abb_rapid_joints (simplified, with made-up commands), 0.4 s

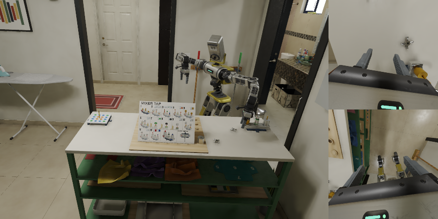R joints 108 13 -86 90 107 -97 79, 404 7 263, 0 0 -100, 0 -100 0, 110. L joints 49 101 -65 57 112 -80 -80, 242 714 124, 11 -8 -99, -57 -82 0, 61. Torso joints 443. Base. Camera 1332 1802 927, -34 -83 -44, -93 36 3
T_ROB_R: MoveAbsJ [107.8,12.8,-86.3,89.9,107.4,-97.4,78.9], v10, fine, tool0;
T_ROB_R: g_MoveTo 110.0;
T_ROB_L: MoveAbsJ [49.4,101.0,-65.0,56.5,112.2,-79.9,-79.7], v10, fine, tool0;
T_ROB_L: g_MoveTo 60.6;
Set_torso [443.3];
Set_base [0.0,0.0,0.0];

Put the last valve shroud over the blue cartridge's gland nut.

T_ROB_R: MoveAbsJ [107.9,12.7,-86.3,90.0,107.5,-97.4,79.1], v400, fine, tool0;
T_ROB_L: MoveAbsJ [49.4,101.0,-65.2,56.4,112.4,-79.9,-79.9], v400, fine, tool0;
Set_base [120.4,-1.7,-2.0];
